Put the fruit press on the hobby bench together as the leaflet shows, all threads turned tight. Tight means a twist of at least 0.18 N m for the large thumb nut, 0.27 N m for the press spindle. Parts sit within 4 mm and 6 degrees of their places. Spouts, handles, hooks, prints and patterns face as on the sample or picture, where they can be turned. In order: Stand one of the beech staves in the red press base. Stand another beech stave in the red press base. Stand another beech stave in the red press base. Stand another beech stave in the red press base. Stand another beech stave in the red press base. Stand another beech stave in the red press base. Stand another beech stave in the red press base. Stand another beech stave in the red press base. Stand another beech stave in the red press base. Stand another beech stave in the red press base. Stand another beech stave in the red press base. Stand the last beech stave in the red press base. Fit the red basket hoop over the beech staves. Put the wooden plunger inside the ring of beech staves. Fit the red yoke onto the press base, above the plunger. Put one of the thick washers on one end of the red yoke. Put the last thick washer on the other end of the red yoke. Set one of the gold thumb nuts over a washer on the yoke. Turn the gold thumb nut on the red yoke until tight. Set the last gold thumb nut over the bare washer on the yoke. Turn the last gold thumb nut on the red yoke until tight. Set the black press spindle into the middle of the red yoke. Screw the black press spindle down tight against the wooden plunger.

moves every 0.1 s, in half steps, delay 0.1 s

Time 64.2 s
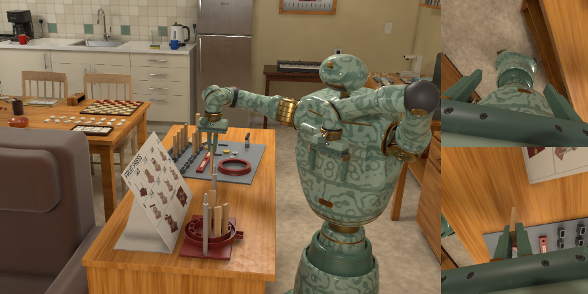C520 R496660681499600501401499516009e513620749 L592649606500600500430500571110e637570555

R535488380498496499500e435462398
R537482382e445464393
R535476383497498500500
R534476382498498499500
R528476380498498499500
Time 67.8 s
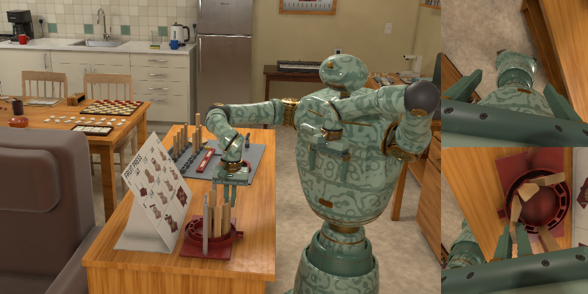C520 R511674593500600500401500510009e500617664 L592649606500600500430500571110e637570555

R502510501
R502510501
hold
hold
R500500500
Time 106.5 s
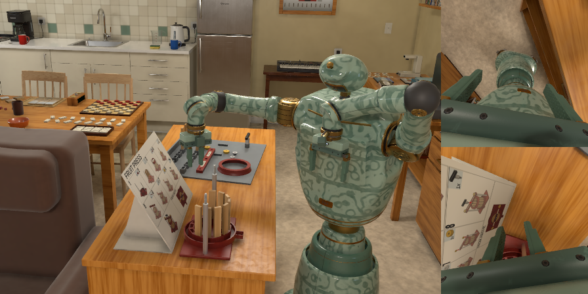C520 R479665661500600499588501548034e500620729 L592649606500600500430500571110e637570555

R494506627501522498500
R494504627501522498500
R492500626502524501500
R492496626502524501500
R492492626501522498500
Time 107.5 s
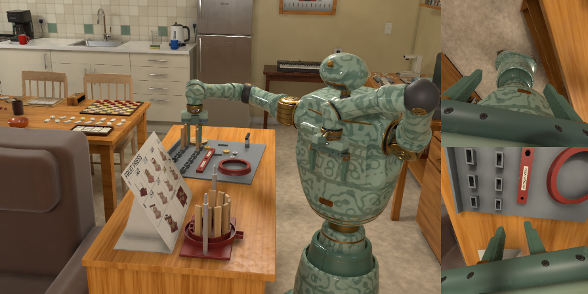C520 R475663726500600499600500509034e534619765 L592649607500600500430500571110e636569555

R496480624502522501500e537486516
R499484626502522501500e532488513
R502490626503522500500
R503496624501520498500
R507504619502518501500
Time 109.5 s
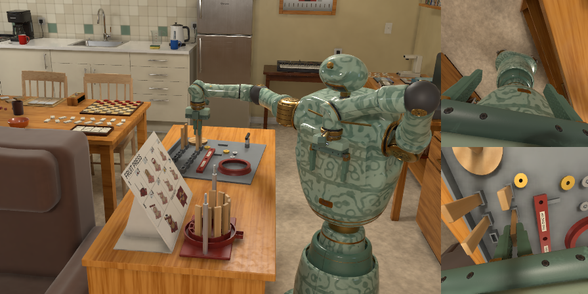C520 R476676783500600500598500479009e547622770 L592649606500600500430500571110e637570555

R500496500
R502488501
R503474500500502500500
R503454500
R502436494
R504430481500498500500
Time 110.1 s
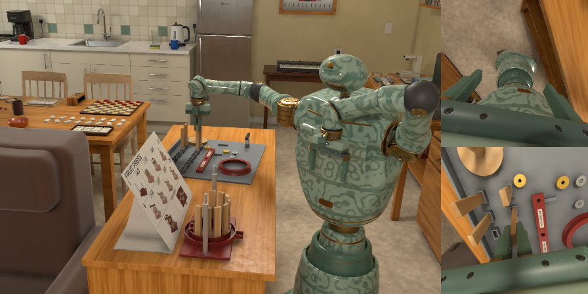C520 R476669783500600500598500478009e547620771 L592649606500600500430500571110e637570555

R508434461e504476501
R511452432500496500500
R514472407498492499500
R514494390498490499500
R515508381498488499500
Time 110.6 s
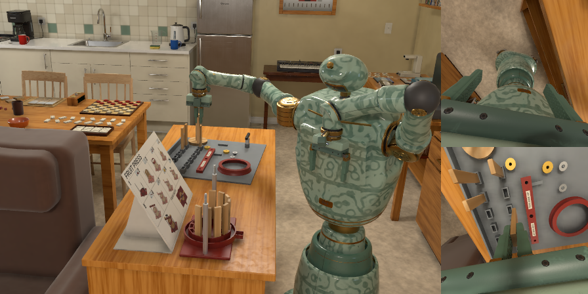C520 R478657767500600500598500482009e549614771 L592649606500600500430500571110e637570555

R513516377498488499500e487524498
R510518378498488499500e473528493
R506518377497486500500
R504516376497486500500
R502514375500488500500
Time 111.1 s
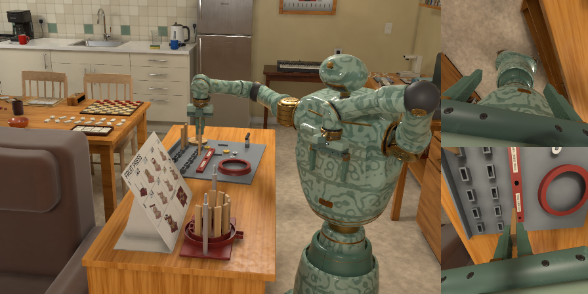C520 R481661736500600500600500493009e544619770 L592649606500600500430500571110e637570555

R500512375500488500500
R498508374498486499500
R500506375497486500500
R501504376497488500500
R501502376497488500500
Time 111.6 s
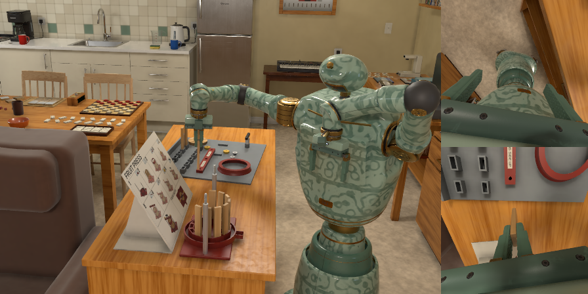C520 R481664704500600501600500505009e527620761 L592649606500600500430500571110e637570555

R502500375498488499500
R502498375500486500500
R501494376500486500500
R503492377499488502500e437490409
R502488379497488500500
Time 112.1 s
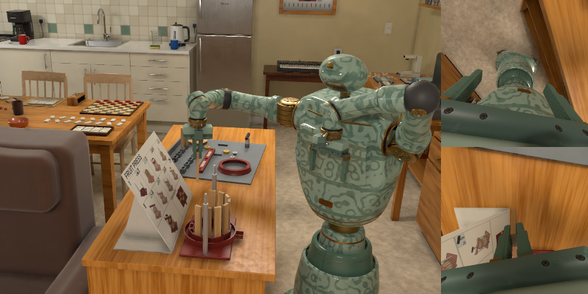C520 R481664672500600501599499516009e507620740 L592649606500600500430500571110e637570555

R500480378499488502500
R500478378500488500500
R497476378499488502500
R497478378497486500500
R499480380497486500500
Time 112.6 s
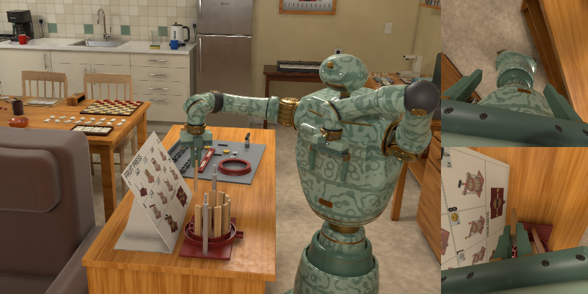C520 R481659640500600501596500526009e495616712 L592649606500600500430500571110e637570555

R499484380499488502500
R497488378499488502500
R498494377499488502500
R501498381499488502500
R502508386499492502500
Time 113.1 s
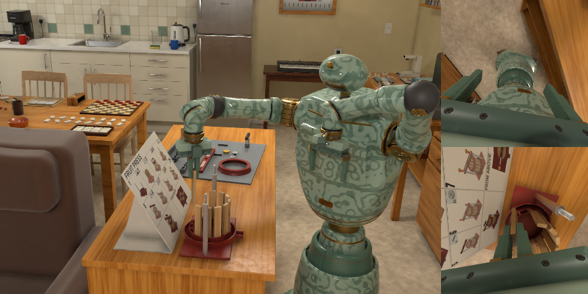C520 R480657609501600501593499537009e495613681 L592649606500600500430500571110e637570555

R500518400499494502500
R498532426
R498540454
R497536481
R498526496
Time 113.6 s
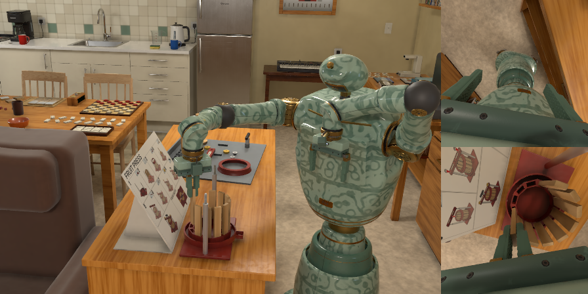C520 R481664589500600501591499541009e504614656 L592649606500600500430500571110e637570555

R499512502
hold
hold
R500500500
R502504501500498500500
R502510501
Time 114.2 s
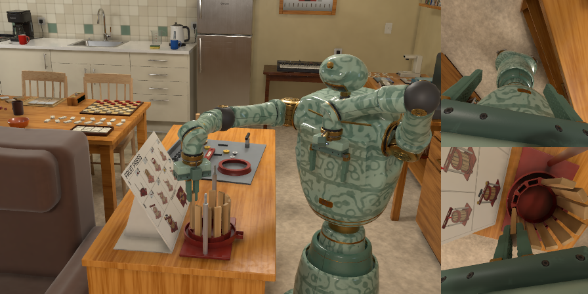C520 R481667588500600500591500541009e504617656 L592649606500600500430500571110e637570555

R502512501497498500500
R502510501
R502510501
R502510501
R503510500
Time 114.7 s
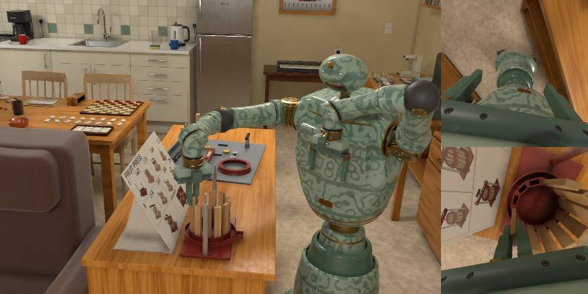C520 R481670589500600499591500542009e503619657 L592649606500600500430500571110e637570555

R500510500
R500510500500500500500
R500512500
R502512501
R502510501
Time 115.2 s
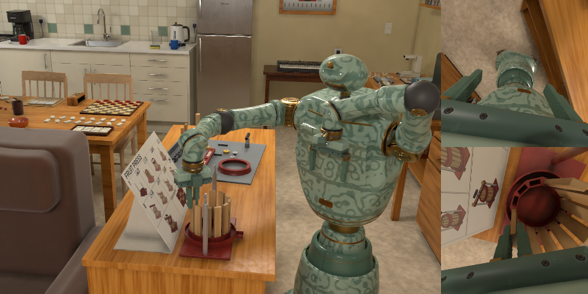C520 R481673589500600500591500542009e504620657 L592649606500600500430500571110e637570555

R502510501
R500510500
R500510500
R502510501
R502512501
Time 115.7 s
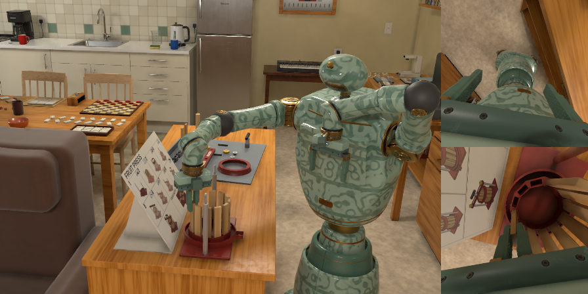C520 R481676589500600500591500542009e503622657 L592649606500600500430500571110e637570555

hold
R500500500500500500500
hold
hold
hold
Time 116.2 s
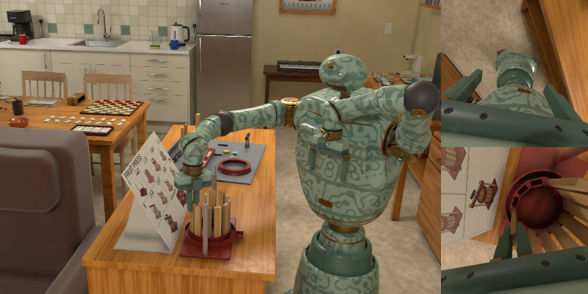C520 R481676589500600500591500542009e503622657 L592649606500600500430500571110e637570555

hold
hold
R500500500500500500525
hold
hold
hold
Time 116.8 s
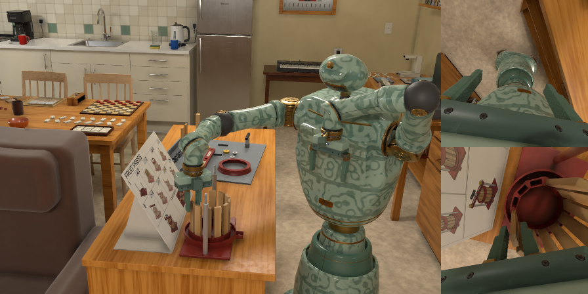C520 R481676589500600500591501542035e503622657 L592649606500600500430500571110e637570555

hold
R502490501
R502478501
R500454503
R499436504
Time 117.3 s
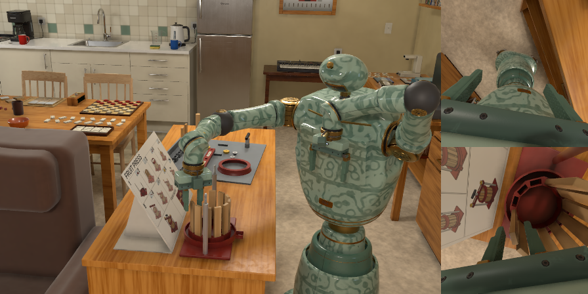C520 R481674588499600499591501542034e503621657 L592649606500600500430500571110e637570555

R497430518
R495438535501502498500
R486454566501504498500
R479472593500506500500
R474490614500508500500
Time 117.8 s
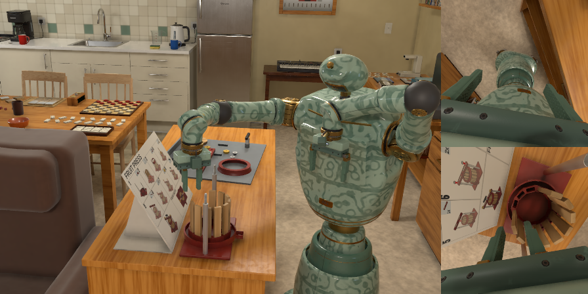C520 R479659596500600500591500541034e500612664 L592649606500600500430500571110e637570555

R476500622501510498500
R479508624501512498500
R482514624500512500500
R485518626500512500500
R488520626501512498500
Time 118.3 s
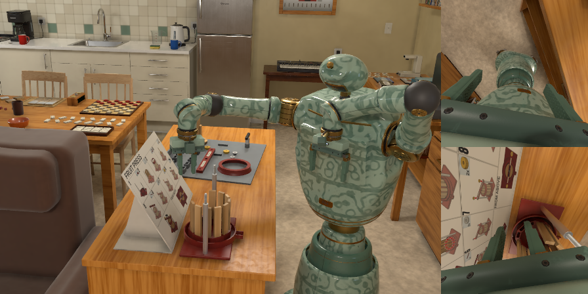C520 R473659626499600499595501532034e493614695 L592649606500600500430500571110e637570555

R490520625501514498500
R493520625501514498500
R493518625501512498500
R492516626501512498500
R489512627503512500500
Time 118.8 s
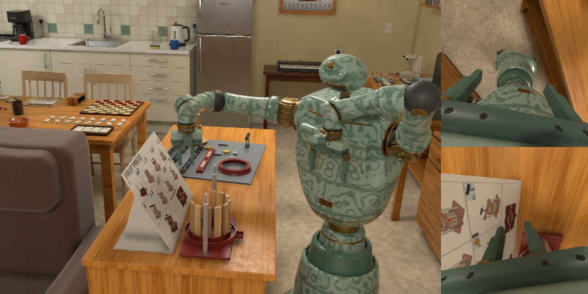C520 R471663658500600499598500521034e498618724 L592649606500600500430500571110e637570555

R488510626502512501500
R486506625500512500500
R485502626501514498500
R483500625501514498500
R480498623502512501500
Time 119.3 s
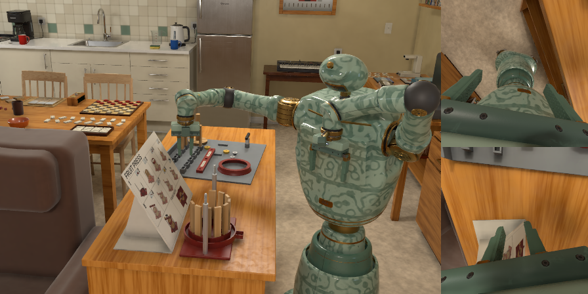C520 R468665691500600499599500510034e512620747 L592649606500600500430500571110e637570555

R478494622502512501500
R477490623501512498500
R477486623501512498500e532502527
R476484622502512501500
R477484620502514501500
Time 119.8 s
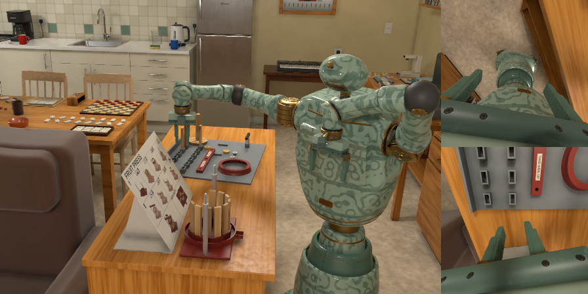C520 R462664723500600499600500499034e523620758 L592649606500600500430500571110e637570555

R480484623503514500500
R483484622502512501500
R484486623502512501500
R490490625502512501500
R494494623501512498500e487496491
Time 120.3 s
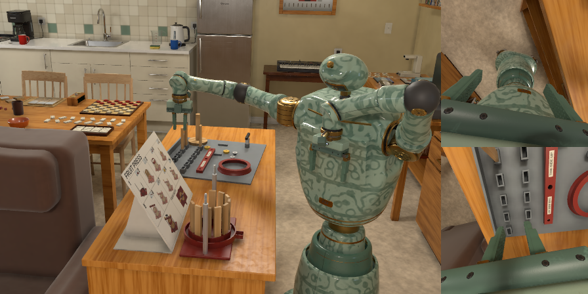C520 R457659754500600499599500488034e527618761 L592649606500600500430500571110e636569555

R495502619501510498500
R496514610502508501500
R498534587
R500550559502504501500
R497562529
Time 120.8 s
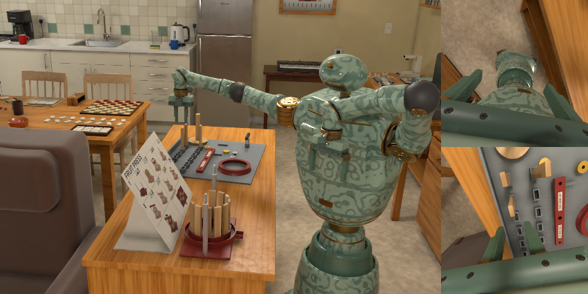C520 R457662783500600499598500480034e523618757 L592649606500600500430500571110e637570555

R496566509
R497552500
R500532500502500501500
R500514500
hold
